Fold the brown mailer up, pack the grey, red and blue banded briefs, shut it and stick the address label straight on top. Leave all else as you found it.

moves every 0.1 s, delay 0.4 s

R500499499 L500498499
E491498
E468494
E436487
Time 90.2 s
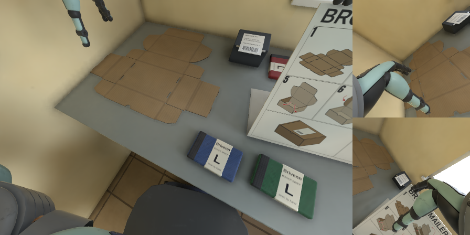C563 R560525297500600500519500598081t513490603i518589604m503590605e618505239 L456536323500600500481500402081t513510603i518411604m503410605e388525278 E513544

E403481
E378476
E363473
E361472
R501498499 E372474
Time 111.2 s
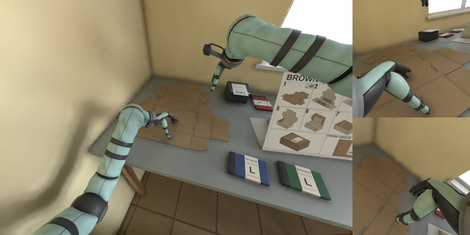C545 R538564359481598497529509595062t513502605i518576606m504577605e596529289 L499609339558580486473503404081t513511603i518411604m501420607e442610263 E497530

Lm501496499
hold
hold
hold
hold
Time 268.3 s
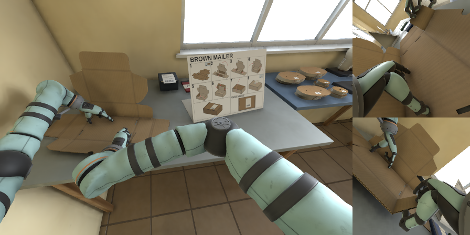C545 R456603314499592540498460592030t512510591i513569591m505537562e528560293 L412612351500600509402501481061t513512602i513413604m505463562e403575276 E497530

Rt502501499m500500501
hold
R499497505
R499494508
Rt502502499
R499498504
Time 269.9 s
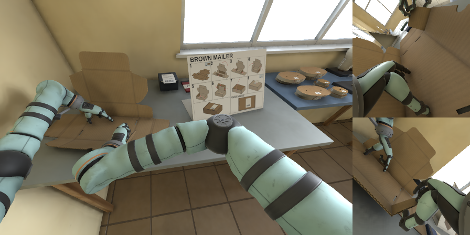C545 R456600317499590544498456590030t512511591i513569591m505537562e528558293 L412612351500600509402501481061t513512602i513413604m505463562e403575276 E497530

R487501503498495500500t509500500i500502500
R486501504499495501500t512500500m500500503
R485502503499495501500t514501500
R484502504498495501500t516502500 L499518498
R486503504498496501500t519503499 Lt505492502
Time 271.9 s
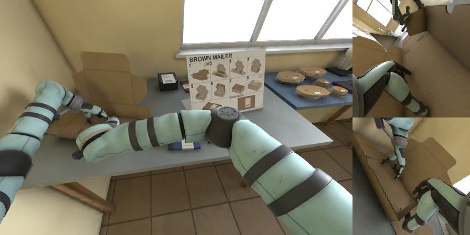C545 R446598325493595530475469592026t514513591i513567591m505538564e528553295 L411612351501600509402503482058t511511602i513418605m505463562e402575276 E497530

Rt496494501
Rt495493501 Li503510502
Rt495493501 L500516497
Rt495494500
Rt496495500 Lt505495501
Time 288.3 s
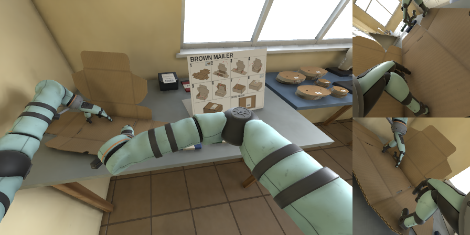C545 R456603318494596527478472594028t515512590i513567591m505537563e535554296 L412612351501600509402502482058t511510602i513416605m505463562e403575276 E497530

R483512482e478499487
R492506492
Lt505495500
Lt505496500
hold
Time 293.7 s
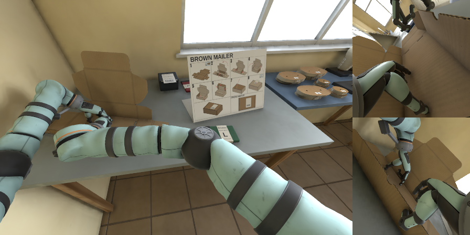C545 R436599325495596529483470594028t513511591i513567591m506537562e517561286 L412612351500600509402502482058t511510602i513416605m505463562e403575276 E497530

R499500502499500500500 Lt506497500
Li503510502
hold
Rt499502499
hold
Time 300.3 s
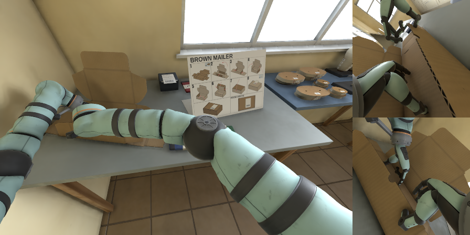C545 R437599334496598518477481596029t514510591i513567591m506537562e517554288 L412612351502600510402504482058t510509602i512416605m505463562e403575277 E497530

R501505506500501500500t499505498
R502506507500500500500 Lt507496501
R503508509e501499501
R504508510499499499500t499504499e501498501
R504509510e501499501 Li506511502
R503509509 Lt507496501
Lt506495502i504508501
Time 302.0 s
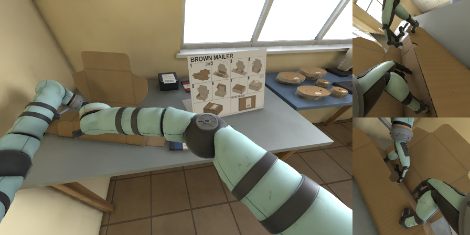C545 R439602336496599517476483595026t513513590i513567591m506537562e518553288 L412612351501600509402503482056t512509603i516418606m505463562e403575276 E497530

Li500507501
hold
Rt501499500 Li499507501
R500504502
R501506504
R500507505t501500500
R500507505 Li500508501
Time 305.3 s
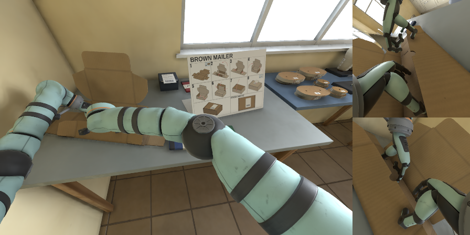C545 R439605340496599516475483596027t515512590i513567591m506537562e517553288 L412612351501600509401503483056t510509602i513418605m505463562e403575277 E497530

hold
Rt494501500 Li500507501
hold
Rt493500500
hold
hold
hold
hold
hold
hold
Rt494501500
hold
hold
hold
hold
Rt494501500
hold
hold
hold
hold
Li501508501
hold
hold
hold
hold
hold
hold
Rt494502500
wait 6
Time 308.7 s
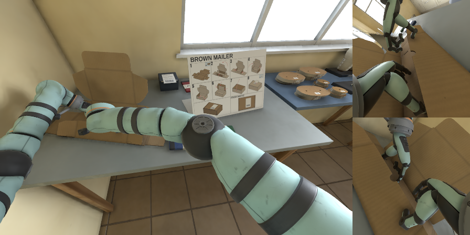C545 R439605340496599516476483596027t513512591i513567591m506537562e517553288 L412612351501600509402502483056t510509602i513418605m505463562e403575277 E497530

Li500508502
hold
hold
hold
hold
hold
Rt495501500 Li500507501
hold
Li500506501
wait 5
Li501506501
hold
R502505503
R502498494501500500500
R502490483501501500500
R502490475500501500500t499500500 Li500506501
R502494471 L500517499
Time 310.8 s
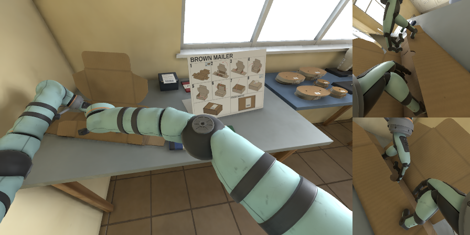C545 R439605340496599516476483596027t513512590i513567591m506537562e517553288 L412612351501600509402502483056t510509602i513418605m505463562e403575277 E497530

R502501469t502500500e506491503 Li499506501
R504504470499500500500t503499500
R510497476498503501500t504499500
R515489482497505502500 Li499507501
R518482487496506502500
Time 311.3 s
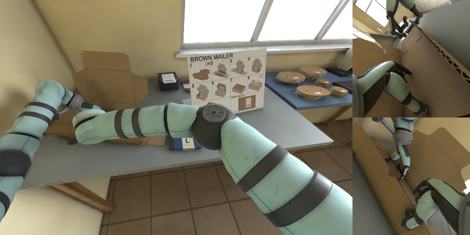C545 R441600327495598518477482596026t509513590i513567591m506537562e521548290 L412612351501600509402502483056t511509602i514418606m505463562e403575276 E497530

R517479490496506502500
R510487495497504501500
R503496499
Li500508501
R500501501
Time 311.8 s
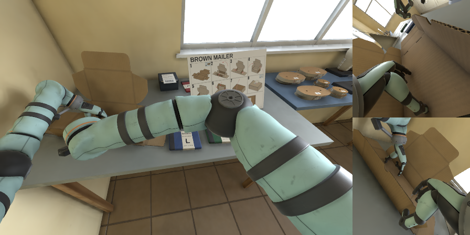C545 R448595316493599515485484598027t513512590i513567591m506537562e527542293 L412612351501600509401502483056t511509602i513418605m505463562e403575276 E497530

hold
hold
hold
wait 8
Li499508501
hold
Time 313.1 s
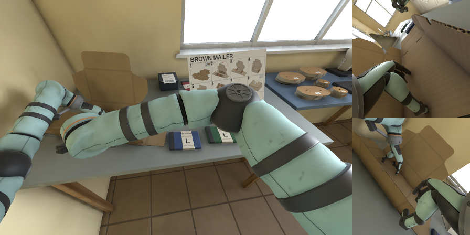C545 R450593315493599513487486598027t513512590i513567591m506537562e529539294 L412612351501600509401502483056t511509602i513418605m505463562e403575276 E497530

hold
Li499509502
hold
Li499508501
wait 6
Li500508502
hold
hold
hold
hold
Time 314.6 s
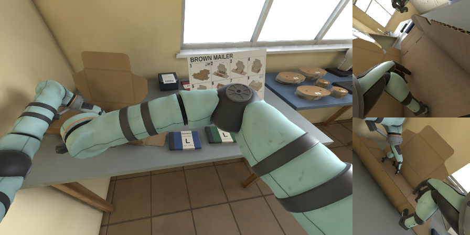C545 R450593315493599513487486598027t513512590i513567591m506537562e529539294 L412612351501600509401502483056t511509602i513418605m505463562e403575276 E497530

hold
R515499504497508504500t500499500i500501500 Li500507501
R529499507495515509500t499497501i499503501 Li499507501
R529510510496516510500t499496502i499504502 Li499506501
R522525511496514509500t500498501i500502501
R513537511496511508500t501497502i500503502
R507540512498507507500t500498502i500503502
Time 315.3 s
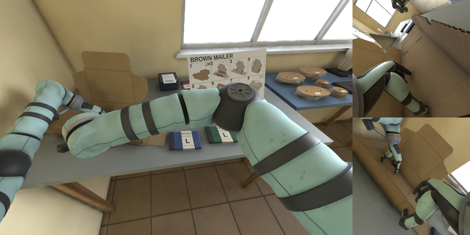C545 R452592315491599512492487599028t513511590i513567591m506537562e531539295 L412612351501600509401503483056t511509602i513418606m505463562e403575276 E497530

R506526519499504504500t500498502i500502502 Li500505500
R508516527t500498502i500502502m499501504
R504505532t500498503i500502503m499500502 L499517501
R499499531t500497503i500502503e499501500 Li500505501
R492498530t500497503i500502503 Li499507502
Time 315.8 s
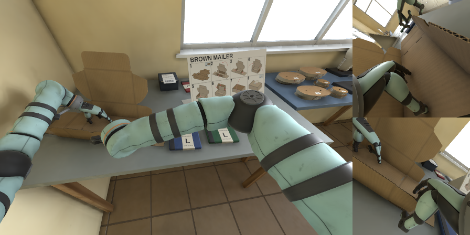C545 R462604321476597510517494598035t513507593i513572594m506536556e540546299 L412612351501600509401502483056t510509602i513418606m505463562e403575276 E497530

R486498528t500498503i500502503 Li499508502
R480498524t500498504i500503504
R479498518t500498503i500502502 L500516500
R498499507499502501500t502496505i500504504
R519499498497503501500t502500503i500502502
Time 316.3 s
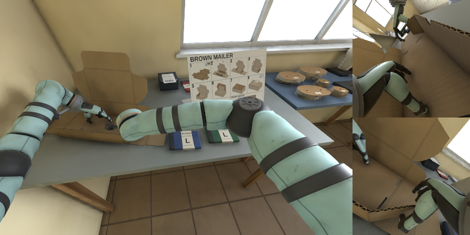C545 R462608336476597509518496598041t512503597i512576598m505536562e541550299 L412612350501600509401502483056t511509602i513418605m505463562e402575276 E497530

R529499496496503501500t501499503i501504503
R529499496496503502500t502503502i500501502
R526499498496502503500t501499502i500504501e530495506 Li499507501
R524499503497500504500t500498500i500500501e529496505
R520499515498495505500t499492499i500504499
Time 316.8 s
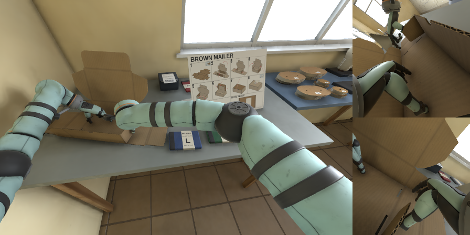C545 R460607342475597507520498598049t513497603i512581604m505536562e538552298 L412612350501600509401502483056t511509602i513418606m505463562e403575276 E497530

R512500525498490504500t499495499i500501500
R495501527499483503500t499494499i500504499
R481503521500479503500 Li499506501
R483505501502483503500
R488507480504489505500
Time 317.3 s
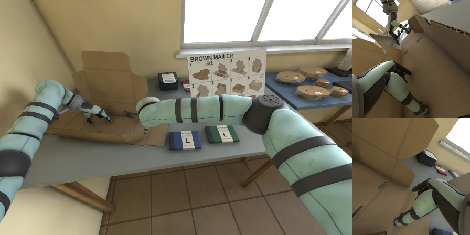C545 R474606343469595502520504598053t513495605i513585605m505536562e554550301 L412612350501600509401503483056t511509602i513418606m505463562e403575276 E497530

R486508472503493507500i506499501 Li502503500
R482508474501497509500i507499501
R483506486500505509500 L498517499i503501500
R483507495499511508500e487511498 Li503503501
R478509498499513508500t512502502e480511497 Li503504502
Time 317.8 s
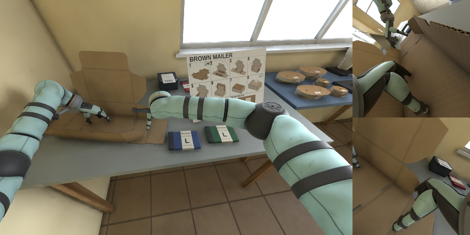C545 R470607347463593496493502600061t513490603i508590603m505536562e556556301 L412612350502600509402503483055t513510602i511422606m505463562e402575276 E497530

R473508499500512509500t519505505i500504499 Li503505502
R469506502501509508500t519503504 Li503503501
R471502504501504508500t504501501i500504499 Lt504498500i503502500
R482501503501501505500t499500500i500502499
hold
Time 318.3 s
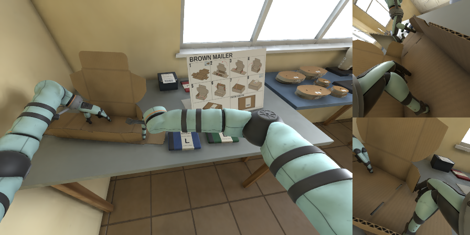C545 R462610340449586500502501600061t498487600i515586605m505536562e554562300 L411612350501600509402503482055t513509602i512421606m505463562e401575275 E497530

Li503503501
Ri500503499
Li504504502
R491500502500500503500
R479499504501500507500i500502499 Li504504501
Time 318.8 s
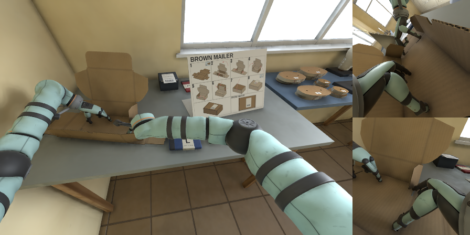C545 R451611341440580505509501600060t514490603i514588604m505536562e546567298 L412612351501600509402503482055t513508602i512420605m505463562e402575276 E497530

R472500504502500509500
R470501504502500509500e475506491 Li504503501
R478500503501500506500 Lt504498501i504502501
R491500502
R498500501500500501500 Li504502500
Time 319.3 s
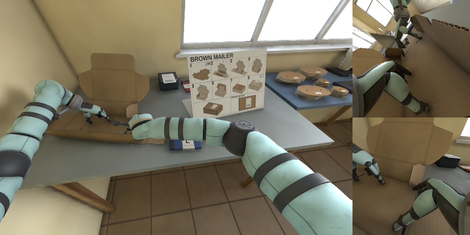C545 R447611341436577506510501600061t513490603i513590603m505536562e543568297 L412612351501600509402503482054t513508602i513420606m505463562e402575276 E497530

hold
Li504501500
hold
Ri500504498
Li504502501
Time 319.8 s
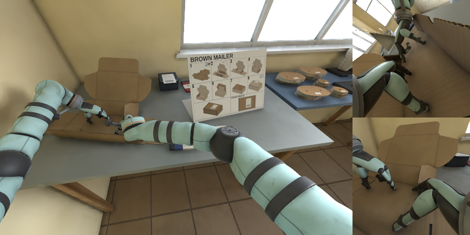C545 R437611342430571507510500600060t513490603i513588604m505536562e536570294 L412612351501600509402502482054t513508602i513420606m505463562e403575276 E497530

hold
Li503503501
Ri500505498 Li503504501
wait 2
Li503505501
hold
Li503505502
Ri501502499 Li503506502
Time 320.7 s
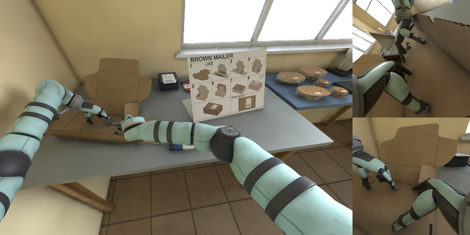C545 R437611342429570507510500600061t513490603i513590603m505536562e536570294 L412612351501600509402502482054t514508602i513420606m505463562e403575276 E497530

hold
Ri501501499 Li504505501
R500501501i500500499 Li504504500
R510500500500500499500t500503501i500497501 Li504503500
R525499498500500497500t499500500i499499500
R532498497499500495500t499501500i499499500 Li503504501
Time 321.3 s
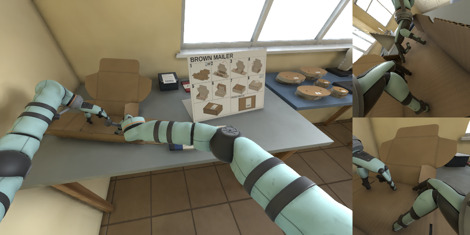C545 R437611342429570507510500600060t513490603i513589604m505536562e536570294 L412612351501600509402503482054t514508602i513420606m505463562e403575276 E497530

R531497496499500494500t500506501i500495501m500500499e529492509 Li503505502
R528496496499500494500t500519503i500483502m501500498e525489507 Li503506502
R527497496498500494500t501531503i501472500m501500497e523490505 Li503505501
R527497496498499493500t501529501i501474497m500500497 Li503504501
R527497497499499493500t500489498i499520497m500500502
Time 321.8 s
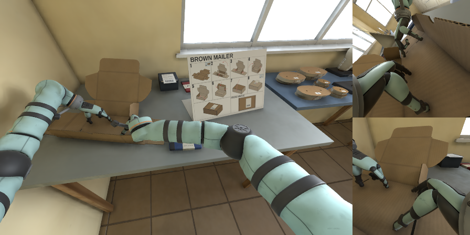C545 R447611341432573507510500600056t512491604i513583606m505536562e545570297 L412612351501600509402502482054t514508602i513420605m505463562e403575276 E497530

R520498498499500495500t500485499i499522499
Rt500505498i500501500m500501500
Rt500494499i500506499m500500501 Li504503501
Rt500508499i501491499m500500499
Rt500485498i500514497m500500502 Li504502500
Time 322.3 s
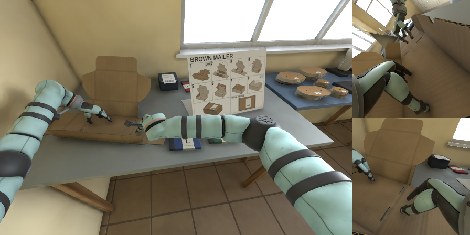C545 R462609339441580506510499600016t513518607i513557607m505536560e558565300 L412612351501600509402503482054t514508602i513420606m505463562e402575276 E497530

R500500501t500500499i501500500m500500499
Rt500488498i500512498m500500501
hold
Rt500493499 Li503504502
Li503505502
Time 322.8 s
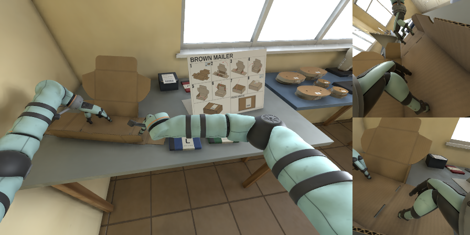C545 R465609339442581506510500600031t513509606i513569607m505536561e560564300 L412612351501600509402503482054t514508602i513420606m505463562e403575276 E497530

Li504504501
hold
Li504503500
Li503503501
Li503504501
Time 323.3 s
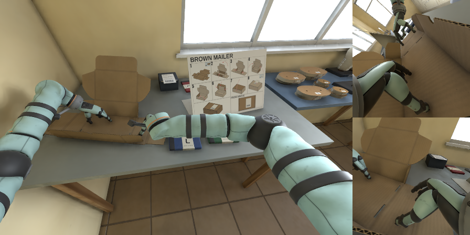C545 R465608339442581506510500600048t513498604i513581605m505536562e560564300 L412612351501600509402503482054t514508602i513420606m505463562e403575276 E497530

Li503503501
Li503504501
hold
hold
Li503505501
hold
hold
Li503506502
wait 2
Li503505501
Li504504500
hold
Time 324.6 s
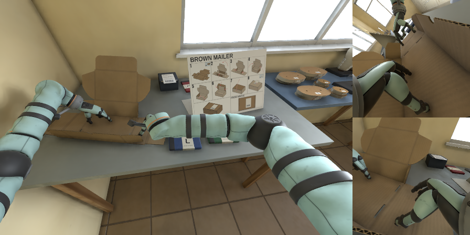C545 R465608339442581506510500600048t513498604i513581605m505536562e560564300 L412612351501600509402503482054t514508602i513420606m505463562e402575276 E497530

Li504503500
Li503504501
Li503506502
hold
Li503505501
hold
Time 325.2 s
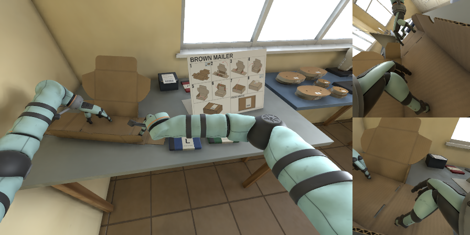C545 R465608339442581506510500600048t513498604i513581605m505536562e560564300 L412612351501600509402502482055t514508602i513420605m505463562e402575276 E497530

Li503504501
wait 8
Li503503501
hold
hold
hold
Li503502500
hold
hold
hold
Li503503501
Li503504502
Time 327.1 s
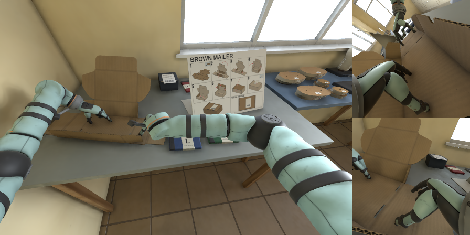C545 R465608339442581506510500600048t513498604i513581605m505536562e560564300 L412612351501600509402503482054t514508602i513420606m505463562e402575276 E497530

Li503505502
Li503503501
hold
hold
Li504502500
hold
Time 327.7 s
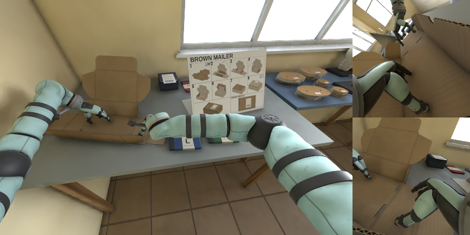C545 R465608339442581506510500600048t513498604i513581605m505536562e560564300 L412612351501600509402503482054t514508602i513420606m505463562e402575276 E497530

hold
Li503502501
Li503503501
hold
Li503505501
Li503505502
Li503506502
Li503505501
hold
Li503504501
hold
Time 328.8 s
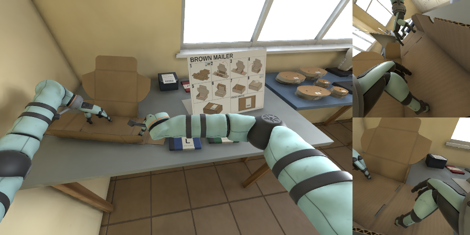C545 R465608339442581506510500600048t513498604i513581605m505536562e560564300 L412612351501600509402503482054t514508602i513420606m505463562e402575276 E497530

hold
hold
Li503503501
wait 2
Li503502500
hold
Li504501500
hold
Li503502501
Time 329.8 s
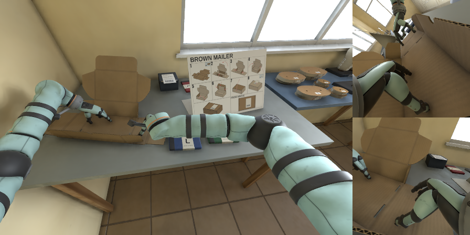C545 R465608339442581506510500600048t513498604i513581605m505536562e560564300 L412612351501600509402503482054t514508602i513420606m505463562e402575276 E497530

Li503503501
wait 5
Li503504501
hold
hold
hold
Li503505501
hold
hold
hold
R501500509499498503500t500503498i500497498 Li503506502
R504499517498497506500t500508501i500492501m500500499
R505499519497497507500t500500499i500499498m499500500 Li503506501
R505499519497496507500t500501495i500498493m500500501 Li503505501
R504498520498496507500t500501493i500499493m500500501
R503498520498497507500t500503494i500497494 Li503504501
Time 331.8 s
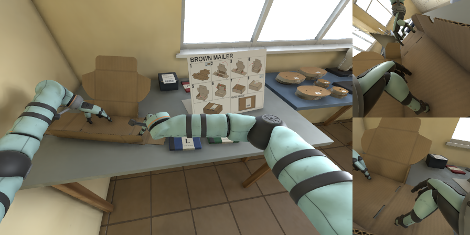C545 R465608340441580505509501600047t513499604i513580604m505536562e561564300 L412612351501600509402502482054t514508602i513420606m505463562e403575276 E497530

R501500520498499508500t499504493i499496494e499501500
R497501520498501510500t500505494i500496494
R491503521499503512500t500504495i500496496 Li503503501
R486505521499505513500t500504500i500497500m500500499
R480505519499506512500t500511499i501489497m500500498
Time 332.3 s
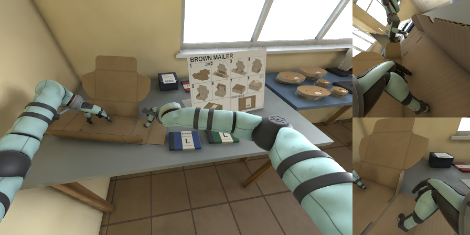C545 R467607350431572496501506600039t513504598i513574597m505536563e564565300 L412612351501600509402503482054t514508602i513420606m505463562e402575276 E497530

R475504516499506511500t500504499i500497500m500501500 Li504502500
R470503509499504509500t500505497i500496498m500500499
R468502503499502506500t501509497i501493498m500500497 Li504501500
R479500501t501498499i500502500m500500501 Li503502501
R492500501500501501500
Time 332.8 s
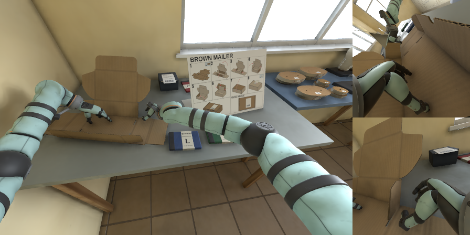C545 R461608361417555499505510599027t513512593i513566592m505536562e557571298 L412612351501600509402503482054t514508602i513420606m505463562e402575276 E497530

Rt501492501i499506502 Li503503501
Rt501495501
R499501500
Rt501498500
R499500499t499503500i500497500
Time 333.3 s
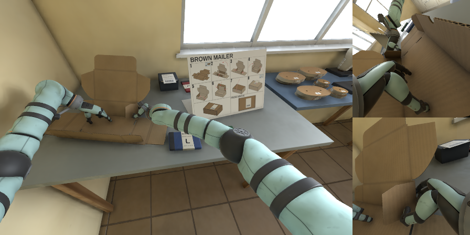C545 R449608363412547501508512599022t514516590i514563591m505537562e544573295 L412612351501600509402502482054t514508602i513419606m505463562e403575276 E497530

R497498497501500500500i501496499m500500499
R496496495502500500500t499510498i501490497m500500497
R497497495502502499500t501517496i503484494
R497497496502503499500t502522493i504480490m500500497 Li503503501
R497498497502503500500t502518494i503484492m500500497
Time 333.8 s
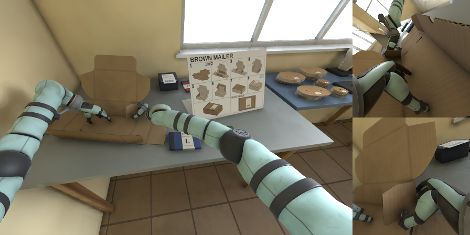C545 R449608363412547501508512599027t514511591i513565592m505537563e544574295 L412612351501600509402502482054t514508602i513420606m505463562e402575276 E497530

R498498497503504500500t501506499i501495498 Li503504501
R498499497503504500500t502505500i501493500m500500497
R497499497503504500500t502506498i501492498e498506497
R497500497503504499500m500500498
R496501498502503499500t502506498i501492498m500500498
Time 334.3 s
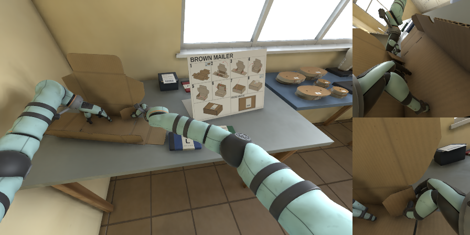C545 R448607360412547507512508599000t514532586i516548586m505537558e545579293 L412612351501600509402502482054t514508602i513420606m505463562e402575275 E497530

R496501499501502500500t502503499i501495499m500500498
R496501499t502500501i501497501m500500498
Rt502498501i500499500m500501498
Rt501497502i500500501m500501499
Rt500497501m500500501
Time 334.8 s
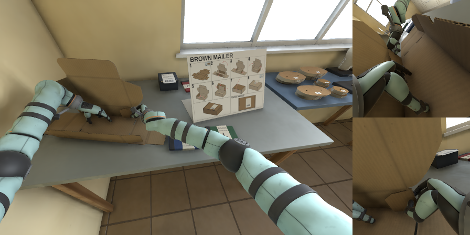C545 R448606359413547516519502598000t514533588i516548589m505537554e544582292 L412612351501600509402503482054t514508602i513420606m505463562e402575275 E497530

Rt500501501i500498500
Rt500501500m500499502
Rt500495501i499506501m500499506 Li503504501
Ri499507501m500500506
Ri499507501m500500504
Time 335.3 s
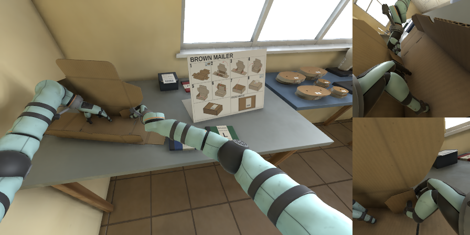C545 R447606359413547516520502598001t515530589i516548591m505538553e544582292 L412612351501600509402503482054t514508602i513420606m505463562e402575276 E497530

Ri500502500m500500503
Rm500500503
Ri500499499m500500504
Ri500499500m500500504 Li503505501
Rm500500505
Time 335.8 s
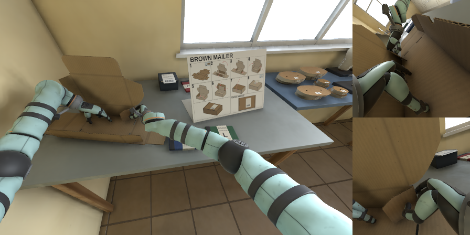C545 R448606359413547516520502598008t515525590i515555592m505537559e544582292 L412612351501600509402503482054t514508602i513420606m505463562e402575276 E497530

hold
Ri500498499
hold
hold
Ri500497499
